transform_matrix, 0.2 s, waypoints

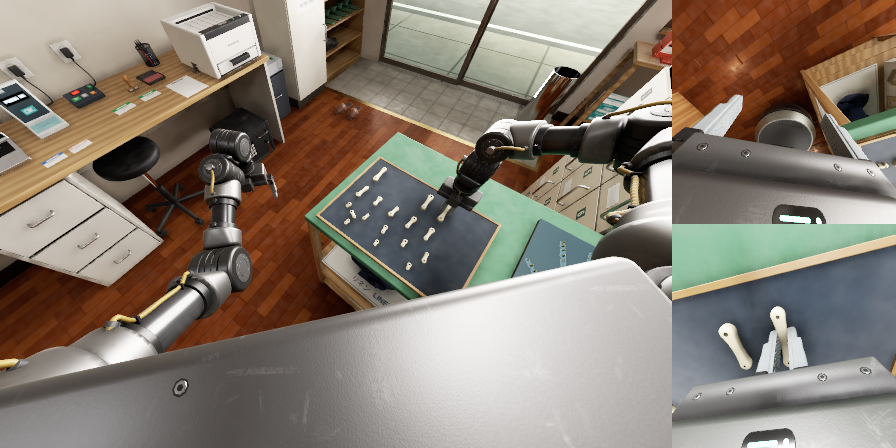R 463 -468 23, 0 0 -100, -78 -62 0, 12. L 614 154 70, 0 0 -100, 0 -100 0, 110. Base. Camera 116 -14 661, 50 -10 -86, -20 -98 0
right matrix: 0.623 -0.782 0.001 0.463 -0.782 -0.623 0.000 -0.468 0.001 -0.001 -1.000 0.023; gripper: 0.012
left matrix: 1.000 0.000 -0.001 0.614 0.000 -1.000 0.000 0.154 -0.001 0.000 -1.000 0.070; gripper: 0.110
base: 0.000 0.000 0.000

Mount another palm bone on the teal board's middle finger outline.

right matrix: 0.623 -0.782 0.001 0.460 -0.782 -0.623 0.000 -0.469 0.001 -0.001 -1.000 0.040; gripper: 0.000
left matrix: 1.000 0.000 0.000 0.614 0.000 -1.000 0.000 0.154 0.000 0.000 -1.000 0.070
